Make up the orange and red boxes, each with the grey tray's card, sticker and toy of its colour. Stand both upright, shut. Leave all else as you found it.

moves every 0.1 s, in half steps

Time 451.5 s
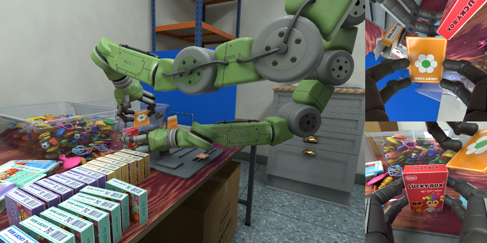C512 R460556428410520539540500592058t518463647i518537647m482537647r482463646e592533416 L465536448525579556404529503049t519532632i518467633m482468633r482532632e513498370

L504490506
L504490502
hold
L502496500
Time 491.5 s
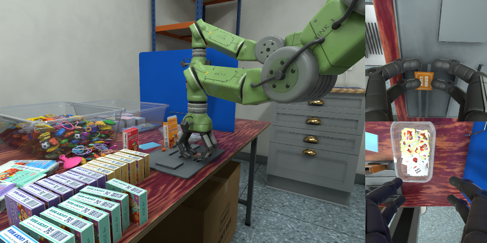C512 R519518489500600499552501585078t518453647i518547647m482547647r482453646e579479446 L514565416500600500415500552016t519516631i518484630m482484631r482516631e554500350

L502502498
hold
hold
Lr500499500
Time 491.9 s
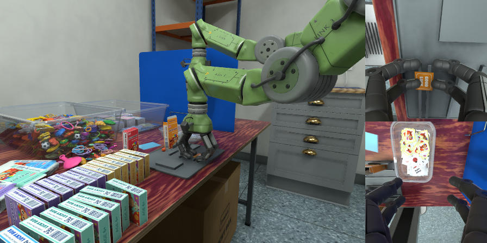C512 R519518489500600499552501585078t518453647i518547647m482547647r482453646e579479446 L514566416500600500415500552016t519516631i518484630m482484631r482516630e554500350

hold
hold
L500502498
hold
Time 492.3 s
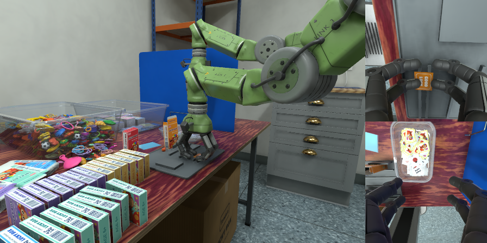C512 R519518489500600499552501585078t518453647i518547647m482547647r482453646e579479446 L514566416500600500415500552016t519516631i518484630m482484630r482516630e554500350

hold
L502502500
hold
hold
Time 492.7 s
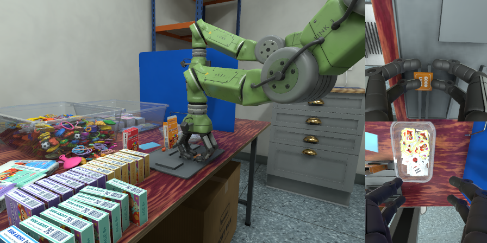C512 R519518489500600499552501585078t518453647i518547647m482547647r482453646e579479446 L514566416500600500415500552016t519516631i518484630m482485630r482516630e554500350

hold
hold
Lt500505500i500494500m500492502r500506500
Lt500509500i500491500m500487502r500511500
Lm500485502
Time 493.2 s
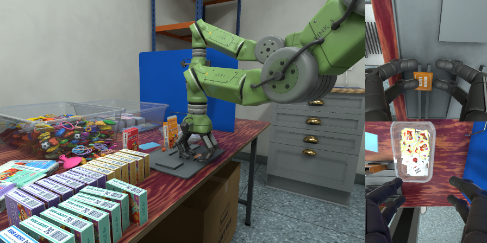C512 R519518489500600499552501585078t518453647i518547647m482547647r482453646e579479446 L514566416500600500415500552028t519523631i518478631m482479630r482522630e554500350

Lm500487501r500506500
Lm500497500r500501500
L500498498m500503499
hold
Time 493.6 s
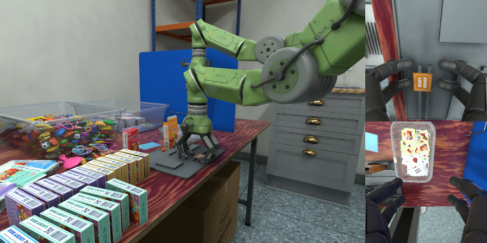C512 R519518489500600499552501585078t518453647i518547647m482547647r482453646e579479446 L514566416500600500415500552034t519526631i518475631m482472631r482525630e554501350

hold
hold
Lm500501500
hold
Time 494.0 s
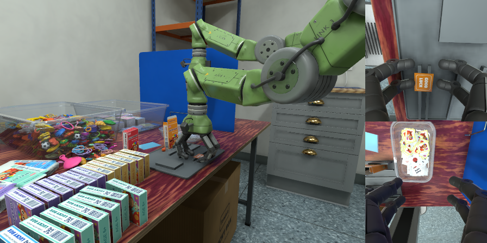C512 R519518489500600499552501585078t518453647i518547647m482547647r482453646e579479446 L514566416500600500415500552034t519526631i518475631m482474630r482525630e554500350

hold
hold
L502492498
L504486500
L510474506
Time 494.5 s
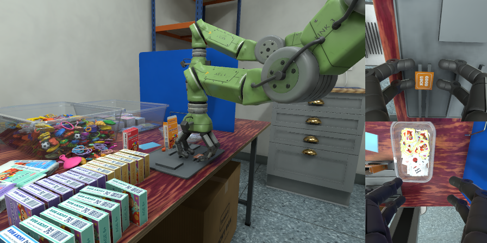C512 R519518489500600499552501585078t518453647i518547647m482547647r482453646e579479446 L514565416500600500415500552034t519526631i518475631m482475630r482525630e554500350

L514468510
L514468512
L512476510
L508486506
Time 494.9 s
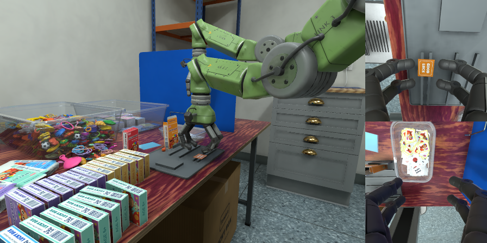C512 R519518489500600499552501585078t518453647i518547647m482547647r482453646e579479446 L516559418500600500415499552034t519526631i518475631m482475630r482525630e554498351

L504494502
hold
hold
hold
Lt500505505i500494506m500494506r500506506
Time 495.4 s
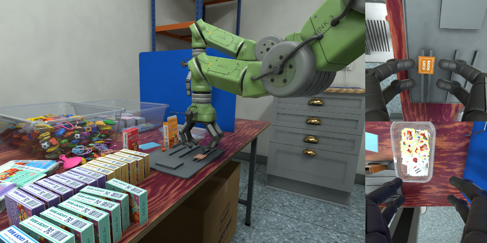C512 R519518489500600499552501585078t518453647i518547647m482547647r482453646e579479446 L517558419500600500415500552034t519526631i518475631m482475631r482525631e554498351

Lt500516513i500479515m500480515r500521515
Lt500535516i500462516m500463516r500538516
Lt500540510i500459509m500459509r500541509
Lt500530503m500471502r500528502
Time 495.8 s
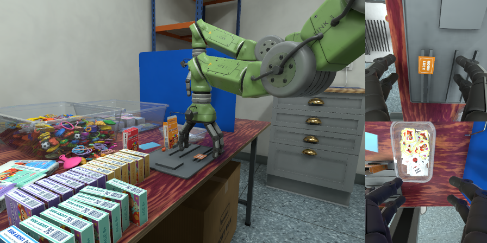C512 R519518489500600499552501585078t518453647i518547647m482547647r482453646e579479446 L517558419500600500415500552113t519564648i518435648m482435647r482566647e554498351

Lt500516499i500486499r500514499
hold
Li500498500m500499500r500501500
L500500498500502500500t500496500i500504500m500503500r500497500
L502502502500504500500t500490500i500509500m500509500r500491500
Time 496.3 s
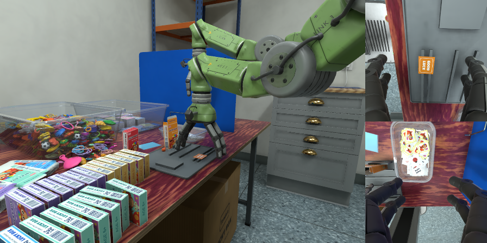C512 R519518489500600499552501585078t518453647i518547647m482547647r482453646e579479446 L517558419500600500415500552126t519573647i518427647m482427647r482573647e554498351

L504502506500506500500t500488500i500512500m500512500r500488500
L504502504t500490500i500511500m500511500r500489500
L502504500t500493500i500511500m500511500r500489500
L502504498t500495500i500511500m500511500r500489500
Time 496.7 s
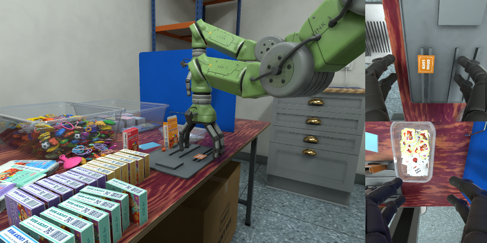C512 R519518489500600499552501585078t518453647i518547647m482547647r482453646e579479446 L517559420500600500416500555102t519559647i518441647m482441647r482559647e554498352

L502504498t500495500i500511500m500511500r500489500
L502504500t500494500i500511500m500511500r500489500
L500504500t500493500i500511500m500512500r500489500
Lt500492500i500512500m500512500r500488500
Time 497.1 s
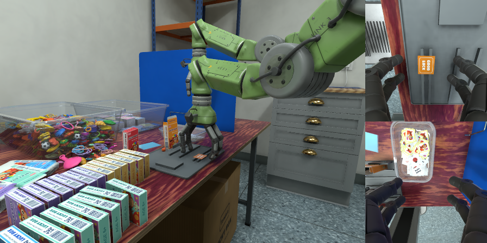C512 R519518489500600499552501585078t518453647i518547647m482547647r482453646e579479446 L517560420500600500416500555082t519552647i518454647m482454647r482546647e554498352

Lt500492500i500512500m500512500r500488500
Lt500492500i500512500m500512500r500488500
L502498498t500491500i500511500m500511500r500489500
Lt500492500i500505500m500505500r500495500
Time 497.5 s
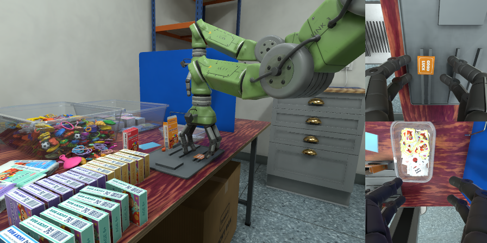C512 R519518489500600499552501585078t518453647i518547647m482547647r482453646e579479446 L517560420500600500416500555058t519542647i518468647m482468647r482533647e554499352

Lt500489500i500504500m500504500r500495500
Lt500491499r500498499
Lt500489497i500518495m500518495r500482495
Lt500497500i500501500m500501500r500499500
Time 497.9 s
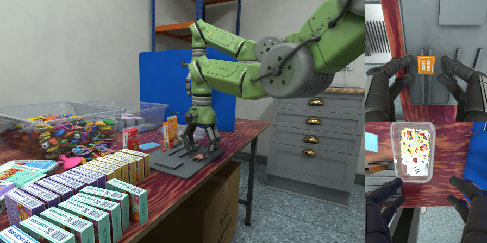C512 R519518489500600499552501585078t518453647i518547647m482547647r482453646e579479446 L517560420500600500416500555040t519530646i518474646m482475646r482526646e554498352

Lt500494499i500507498m500507498r500493499
Lt500500501i500492502m500492502r500507502
Lr500505501
L500500498
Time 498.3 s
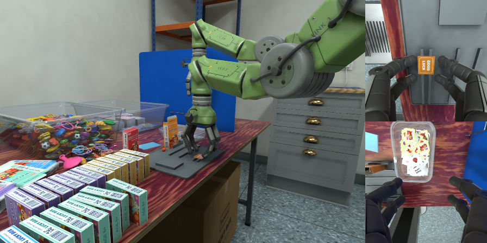C512 R519518489500600499552501585078t518453647i518547647m482547647r482453646e579479446 L517560420500600500416500555036t519527646i518475646m482475646r482525646e554498352

hold
hold
L502500500
hold
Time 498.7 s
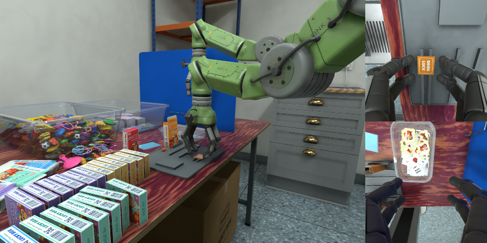C512 R519518489500600499552501585078t518453647i518547647m482547647r482453646e579479446 L517560420500600500416500555039t519528646i518472647m482473647r482527646e554499352

L502502498
L500500498
hold
hold
L502500498
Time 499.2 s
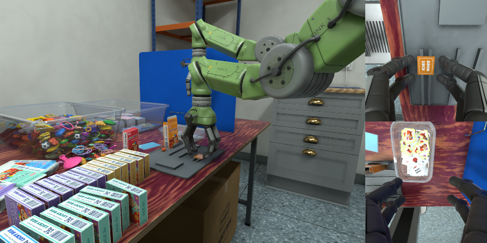C512 R519518489500600499552501585078t518453647i518547647m482547647r482453646e579479446 L517561420500600500416500555039t519528646i518472647m482473647r482527646e554499352

L500506498
L500512498
L500514498
L500512498
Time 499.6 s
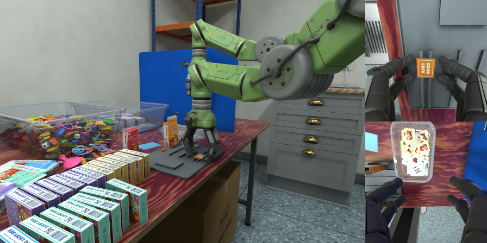C512 R519518489500600499552501585078t518453647i518547647m482547647r482453646e579479446 L517563420500600500416500555039t519528646i518472647m482473647r482527646e554499352

hold
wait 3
Lt500498500i500503500m500503500r500498500
Lt500495500i500505500m500505500r500495500
hold
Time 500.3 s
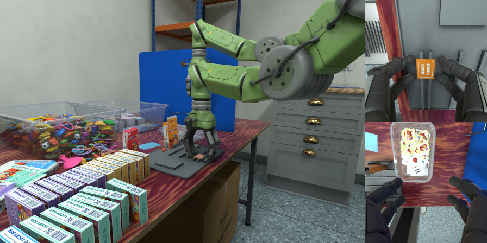C512 R519518489500600499552501585078t518453647i518547647m482547647r482453646e579479446 L517563420500600500416500555035t519525646i518473647m482475647r482525646e554499352

Lt500495500i500505500m500505500r500495500
Lt500496500i500506500m500504500r500496500
Lt499500500i500503500m500501500r500499500
Li500503499m500502499r500499499
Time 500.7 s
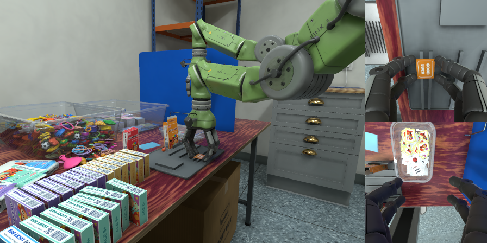C512 R519518489500600499552501585078t518453647i518547647m482547647r482453646e579479446 L517563420500600500416500555031t518522647i518475647m482477647r482523647e554499352

Lt500501500
Li500502499
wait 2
Lr500498500
hold
L502498498
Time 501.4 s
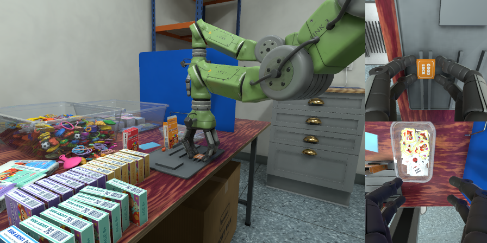C512 R519518489500600499552501585078t518453647i518547647m482547647r482453646e579479446 L517564420500600500416500555031t518523647i518476646m482477646r482523646e554499352

L502494498
L502492500
L500490500
L500488498
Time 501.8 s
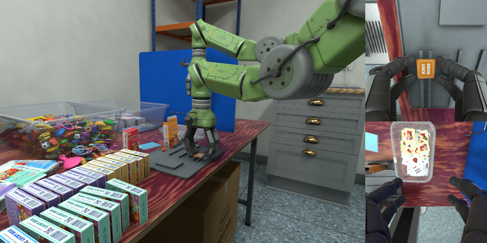C512 R519518489500600499552501585078t518453647i518547647m482547647r482453646e579479446 L517562420500600500416500555031t518523647i518476646m482477646r482523646e554499352

L500488498
L502492498
hold
hold
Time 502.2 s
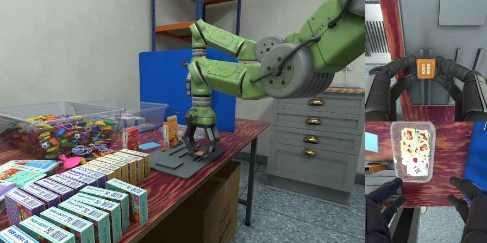C512 R519518489500600499552501585078t518453647i518547647m482547647r482453646e579479446 L517561420500600500416500555031t518523647i518476646m482477646r482523646e554499352

hold
L500496498
L500494498
L500494500
L500494500
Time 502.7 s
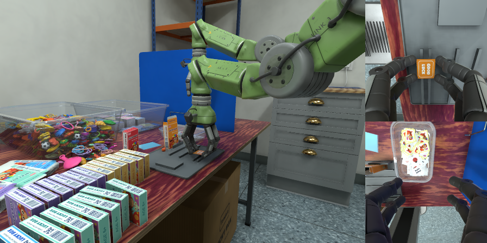C512 R519518489500600499552501585078t518453647i518547647m482547647r482453646e579479446 L517560420500600500416500555031t518523647i518476646m482477646r482523646e554498352

L502492498
L502492498
L502492498
L500492498
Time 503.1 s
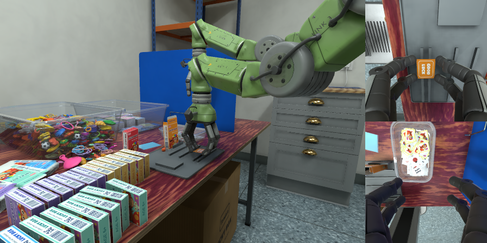C512 R519518489500600499552501585078t518453647i518547647m482547647r482453646e579479446 L517558420500600500416500555031t518523647i518476646m482477646r482523646e554498352

L500492498
L500492500
L502494500
hold
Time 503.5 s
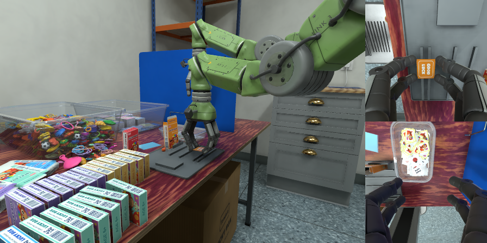C512 R519518489500600499552501585078t518453647i518547647m482547647r482453646e579479446 L517557420500600500416500555031t518523647i518476646m482477646r482523646e554498352

hold
hold
L500496500500494500500
L500492502500484500500
L500484506500472500500
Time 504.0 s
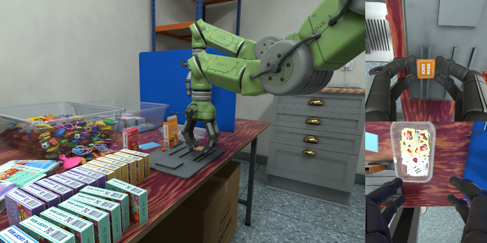C512 R519518489500600499552501585078t518453647i518547647m482547647r482453646e579479446 L517556420500600500413500550031t518523647i518476646m482477646r482523646e554497352

L500480508500462500500e494494512
L498476510500454500500e494494514
L498476512500450500500
L498474512500450500500
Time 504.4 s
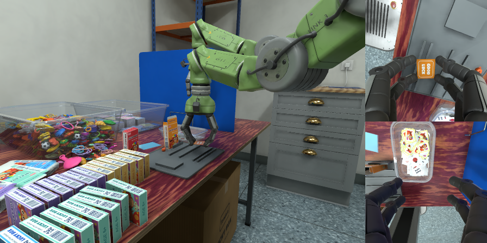C512 R519518489500600499552501585078t518453647i518547647m482547647r482453646e579479446 L516552423500600500402500520031t518523647i518476646m482477646r482523646e553495355

L498474512502450500500
L498476512504450502500
L498476514504450502500
L498476516506450504500
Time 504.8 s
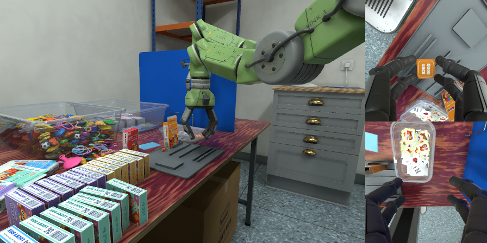C512 R519518489500600499552501585078t518453647i518547647m482547647r482453646e579479446 L516547426499600502401499483031t518523647i518476646m482477646r482523646e552492357

L498476516508452506500
L498476516508452506500
L496474518508450506500
L496476516508452506500
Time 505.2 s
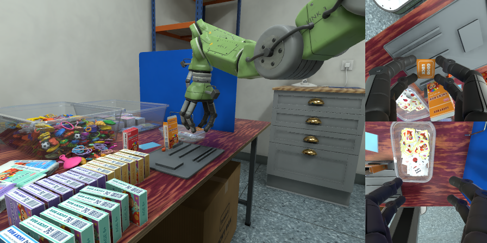C512 R519518489500600499552501585078t518453647i518547647m482547647r482453646e579479446 L515542430493600505414497449031t518523647i518476646m482477646r482523646e552490357

L496476516512456508500
L494476516518462514500
L492476518521468521500
L490476518525476529500
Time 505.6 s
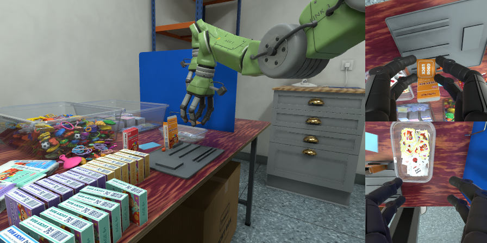C512 R519518489500600499552501585078t518453647i518547647m482547647r482453646e579479446 L512537434480597513433497426031t518523647i518476646m482477646r482523646e554490356

L486476518529484535500
L484474518531486537500
L484476518531486537500
L484478518531488539500
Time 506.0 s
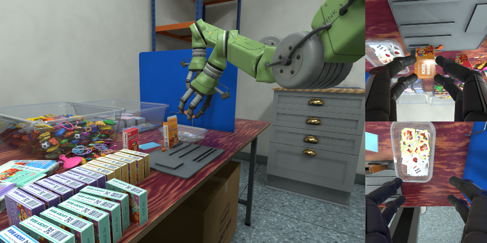C512 R519518489500600499552501585078t518453647i518547647m482547647r482453646e579479446 L508531439455584529443498418031t518523647i518476646m482477646r482523646e559495348

L482480518531490541500
L480484517531494541500
L476488517529498543500
L474490517529500543500
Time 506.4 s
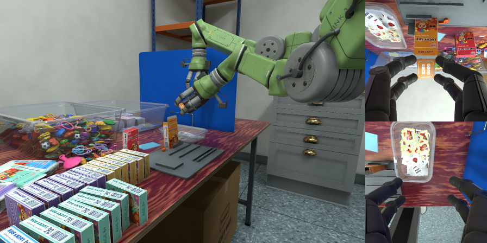C512 R519518489500600499552501585078t518453647i518547647m482547647r482453646e579479446 L503527443431559542447500415031t518523647i518476646m482477646r482523646e561500342

L472492517529500543500
L472496515527500543500
L474500515523502541500
L476506513517502530500
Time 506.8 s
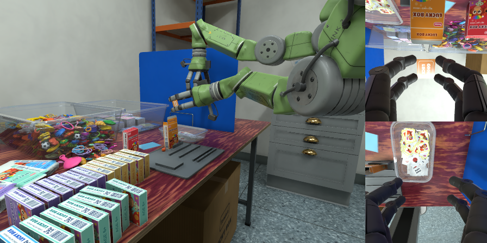C512 R519518489500600500552501585078t518453647i518547647m482547647r482453646e579479446 L496525447419528551447500415031t518523647i518476646m482477646r482523646e562505340

L478512511511500520500
L482518510506500510500
L486520508
L490516504
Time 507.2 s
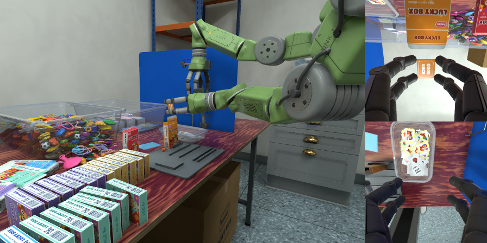C512 R519518489500600499552501585078t518453647i518547647m482547647r482453646e579479446 L492529450417517553447500415031t518523647i518476646m482477646r482523646e561507342

L494508502
L498504500
hold
hold
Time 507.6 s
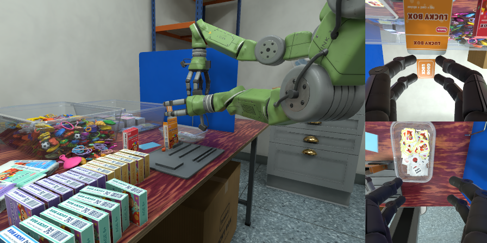C512 R519518489500600499552501585078t518453647i518547647m482547647r482453646e579479446 L491530451417518553447500415031t518523647i518476646m482477646r482523646e561508343

hold
L502498496502500502500
L504500494504500506500
L504500494506500506500
L504500496504500506500
